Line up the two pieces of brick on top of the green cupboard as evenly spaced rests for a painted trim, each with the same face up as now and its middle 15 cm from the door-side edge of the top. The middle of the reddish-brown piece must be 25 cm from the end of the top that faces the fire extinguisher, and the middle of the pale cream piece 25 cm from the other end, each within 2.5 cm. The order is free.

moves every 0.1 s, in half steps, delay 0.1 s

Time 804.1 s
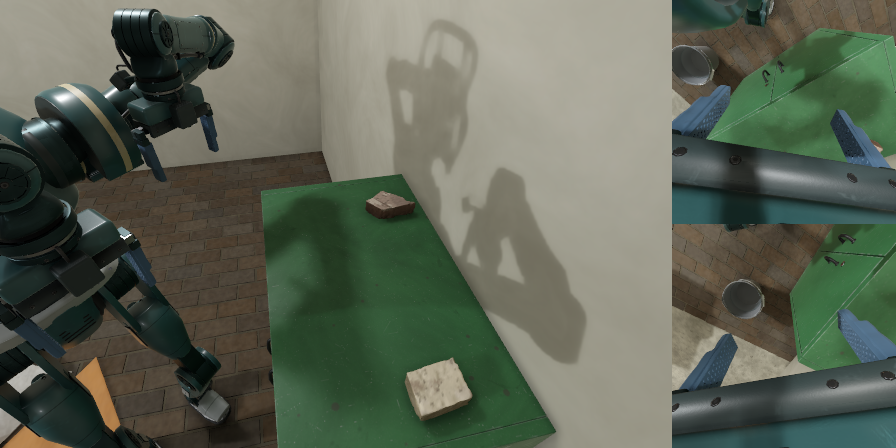C543 R430592310501600500556500583110e383541250 L433585385500600499556500583110e433553457

hold
R500506500 L500506500
R500518500e500518500 L500518500e500518500
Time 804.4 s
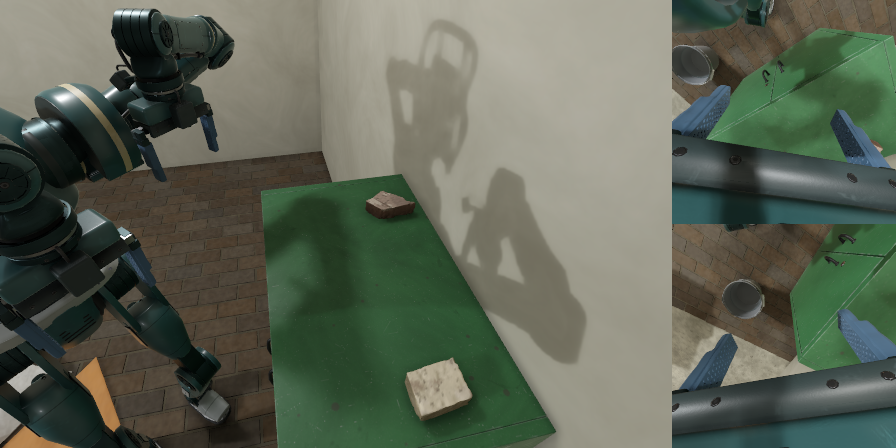C543 R430592310501600500556500583110e383541250 L433586385500600499556500583110e433553457

R500534500e500536500 L500534500e500534500
R500546500e500544500 L500546500e502548500
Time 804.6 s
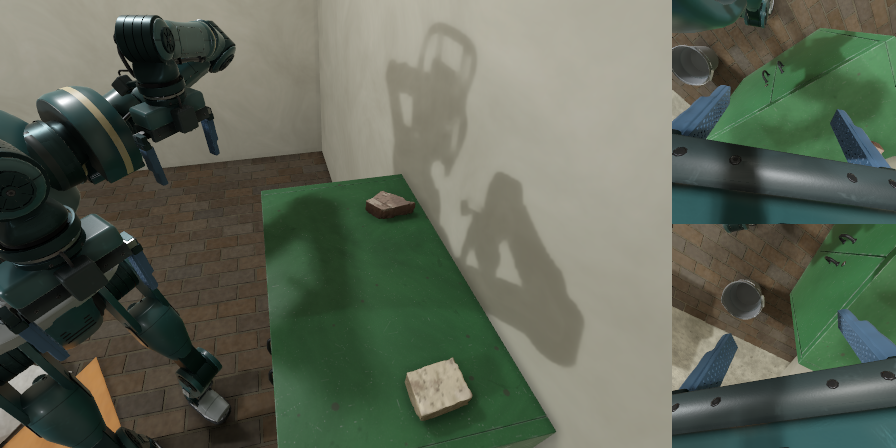C543 R430596310501600500556500583110e383545250 L433590385500600499556500583110e433557457

R500550500e500546498 L500552500e504552501
R500548500e500544498 L500548500e502548500
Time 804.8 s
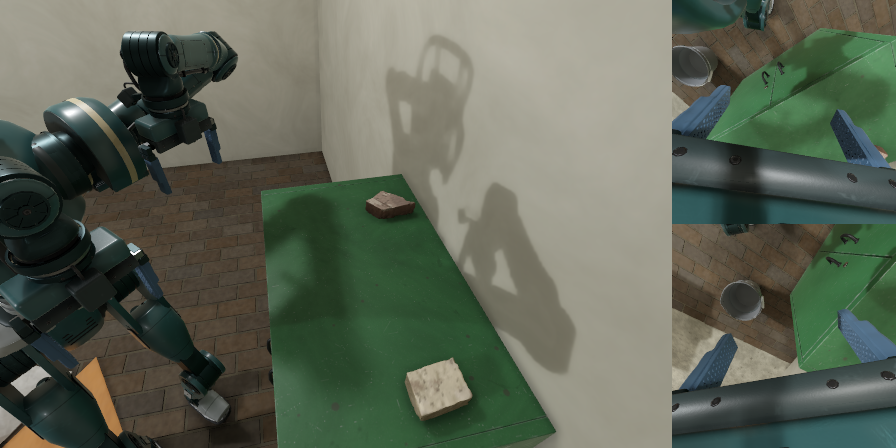C543 R430602310501600500556500583110e383550250 L433595385500600500556500583110e434563457

R500542500e500542500 L500542500e500542500
R500538500e500540500 L500538500e498538500
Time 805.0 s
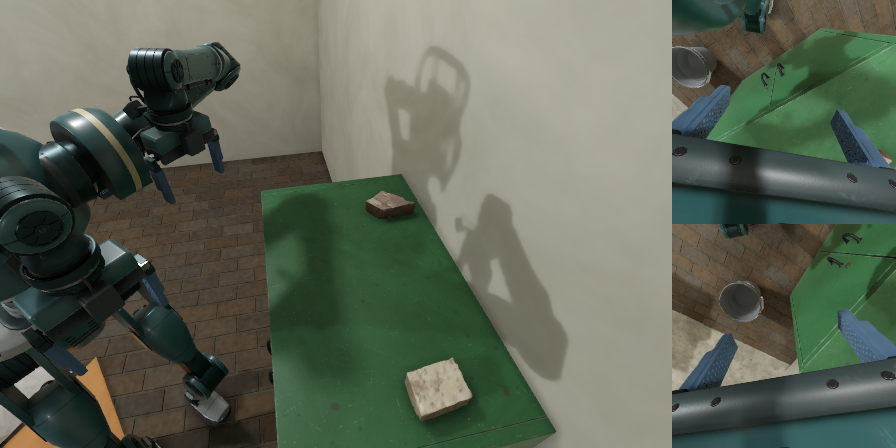C543 R430606310501600500556500583110e384555250 L433600385500600500556500583110e434568457

R500530500e500536502 L500530500e494530501
R500514500e498522502 Le494514501
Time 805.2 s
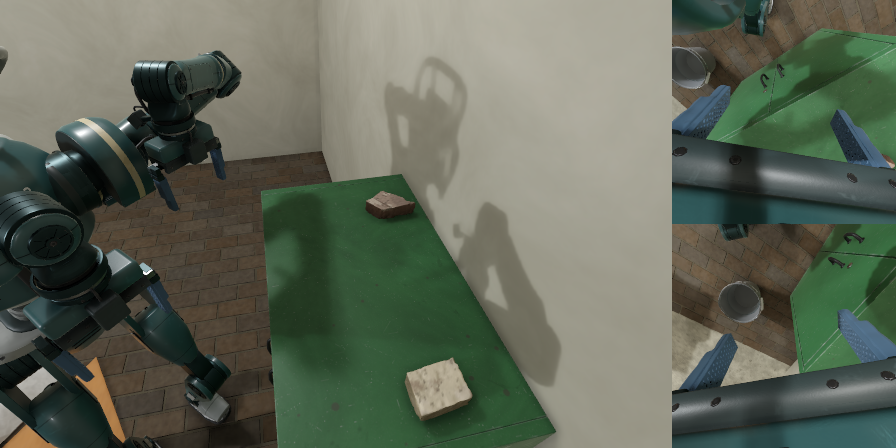C543 R430610310501600500556500583110e383559250 L433604385500600500556500583110e433571457

R500502500 L500502500
hold
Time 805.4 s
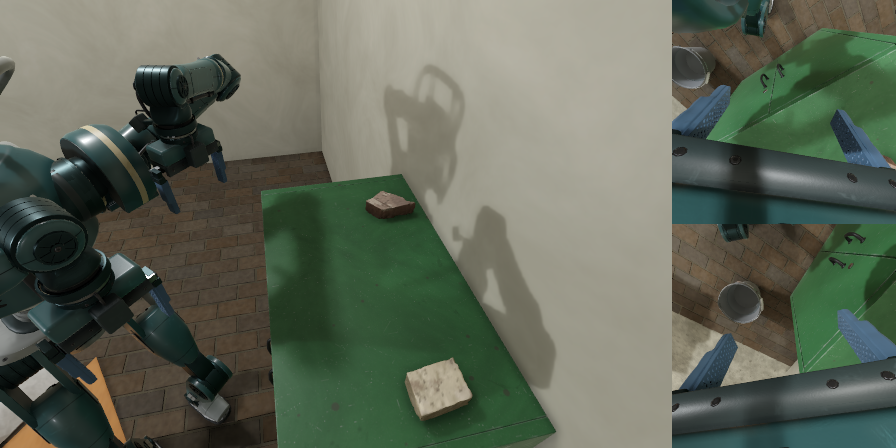C543 R430610310501600500556500583110e383560250 L433604385500600500556500583110e433571457

hold
hold
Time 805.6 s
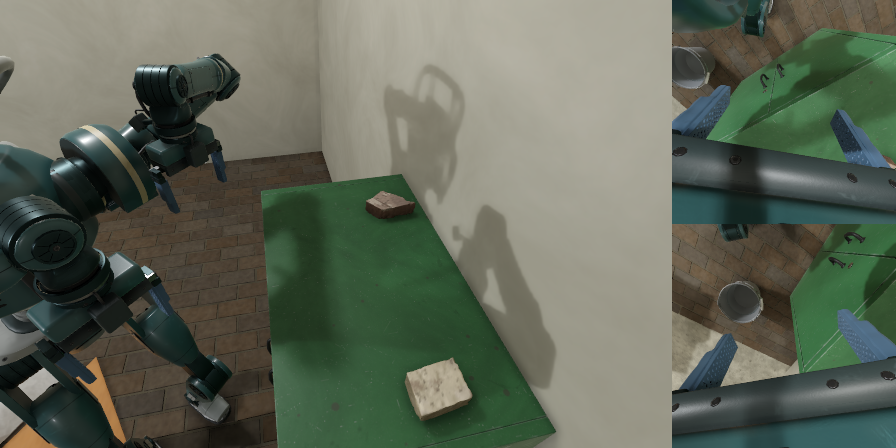C543 R430610310501600500556500583110e383560250 L433604385500600500556500583110e433572457

L532510515500494500500
L560518527500488498500
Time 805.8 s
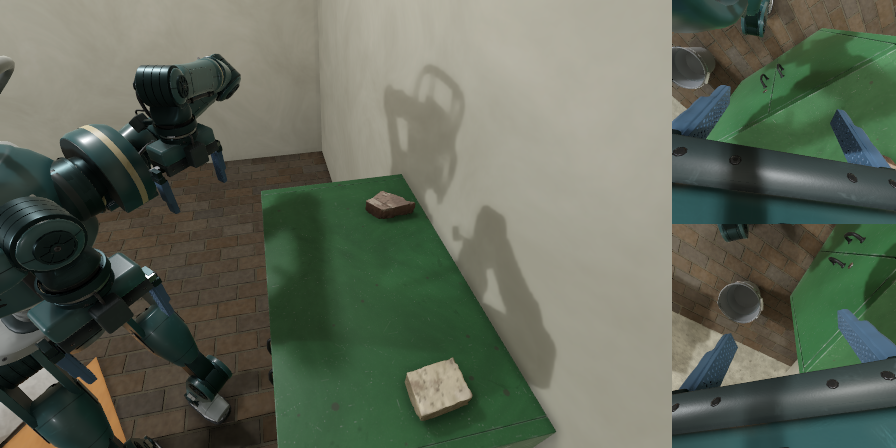C543 R429610310501600500556499583110e383560250 L436605386500600500555500584110e435576457

L553516521e532574492
L528510512500494498500e499520506
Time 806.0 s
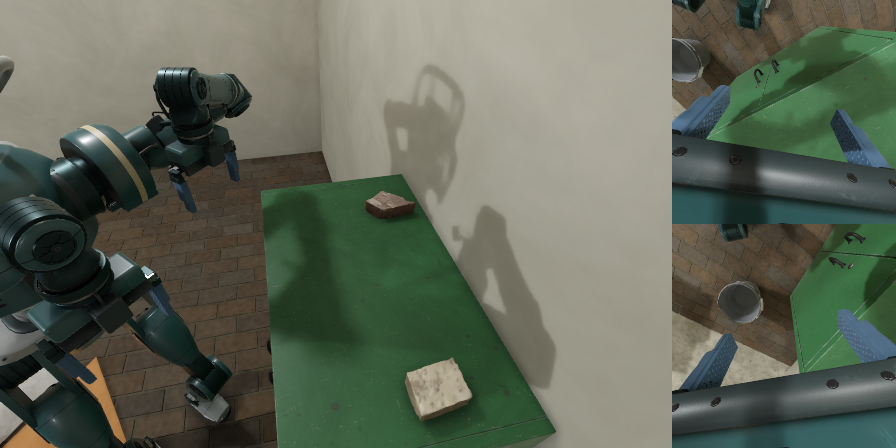C543 R430610310501600500556500583110e383560250 L442607389500600499552501586110e439586456

L514504509500494498500e478492516
L516504510498494498500e472486517
